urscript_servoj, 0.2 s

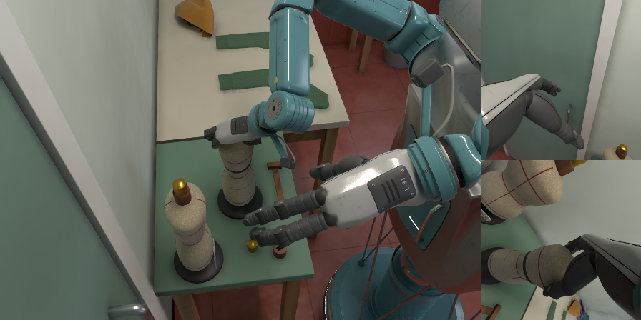R joints 128 18 -119 111 75 -94 87, 496 -163 243, -8 -49 -87, 99 -16 0, 75, tips 15 5 125, 24 96 127, 7 93 125. L joints 18 141 33 124 94 -50 122, 463 202 558, 59 -46 -67, -74 -64 -21, 96, tips 15 12 123, 21 -106 124, 4 -106 125. Torso joints 276. Base. Camera 535 466 967, -4 -62 -78, -99 12 -4
servoj([2.2387, 0.3186, -2.0682, 1.9347, 1.3017, -1.6342, 1.5187]) # right
rq_move(55) # right
set_thumb([0.015, 0.005, 0.125]) # right
set_index([0.024, 0.096, 0.127]) # right
set_middle([0.007, 0.093, 0.125]) # right
servoj([0.3143, 2.4535, 0.5724, 2.1651, 1.6436, -0.8670, 2.1339]) # left
rq_move(0) # left
set_thumb([0.015, 0.012, 0.123]) # left
set_index([0.021, -0.106, 0.124]) # left
set_middle([0.004, -0.106, 0.125]) # left
set_torso([0.276])
set_base([0.000, 0.000, 0.0000])

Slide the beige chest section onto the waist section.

servoj([2.2228, 0.3139, -2.0740, 1.9353, 1.2872, -1.6301, 1.5319]) # right
rq_move(96) # right
set_thumb([0.015, 0.030, 0.123]) # right
set_index([0.024, 0.090, 0.128]) # right
set_middle([0.007, 0.077, 0.123]) # right
set_base([0.000, 0.000, 0.0002])
